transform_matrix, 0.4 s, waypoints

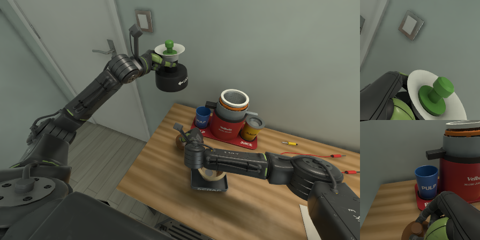R 467 152 87, 28 61 -74, 91 -41 0, 10, tips 15 28 124, 15 61 125, 6 44 69, -10 40 61, -21 39 55. L 604 270 369, 70 -63 -34, -67 -74 0, 52, tips 15 -12 124, 24 -79 126, 6 -80 125, -10 -43 56, -22 -41 51. Base. Head 21 47. Camera 98 31 614, 64 24 -73, 36 -93 0
right matrix: 0.298 0.913 0.277 0.467 0.676 -0.407 0.614 0.152 0.673 0.004 -0.739 0.087; gripper: 0.010; thumb: 0.015 0.028 0.124; index: 0.015 0.061 0.125; middle: 0.006 0.044 0.069; ring: -0.010 0.040 0.061; little: -0.021 0.039 0.055
left matrix: 0.259 -0.668 0.697 0.604 -0.227 -0.744 -0.628 0.270 0.939 0.004 -0.344 0.369; gripper: 0.052; thumb: 0.015 -0.012 0.124; index: 0.024 -0.079 0.126; middle: 0.006 -0.080 0.125; ring: -0.010 -0.043 0.056; little: -0.022 -0.041 0.051
base: 0.000 0.000 0.000
head: 0.366 0.818

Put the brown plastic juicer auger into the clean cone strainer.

right matrix: 0.305 0.910 0.281 0.467 0.674 -0.415 0.611 0.152 0.673 0.004 -0.740 0.100; gripper: 0.000; thumb: 0.016 0.043 0.120; index: 0.018 0.047 0.121; middle: 0.006 0.044 0.064; ring: -0.010 0.041 0.058; little: -0.021 0.040 0.052
left matrix: 0.259 -0.668 0.698 0.604 -0.227 -0.744 -0.629 0.270 0.939 0.004 -0.344 0.369; gripper: 0.038; thumb: 0.018 -0.044 0.117; index: 0.023 -0.065 0.124; middle: 0.007 -0.063 0.120; little: -0.021 -0.041 0.052
